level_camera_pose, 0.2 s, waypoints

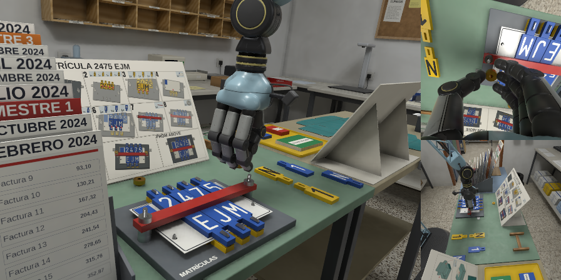R 83 226 656, 0 100 0, -64 0 -77, 22, tips 0 -23 176, 30 15 177, 0 22 179, -30 15 177. Base. Camera 335, 3 29 96, 100 -9 0
R521557414500600500436500423022t500500500i500500500m500500500r500500500 B500500500

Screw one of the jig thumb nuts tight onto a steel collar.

R525557412500600500459500409007t500506498i500499500m500490497r500499500
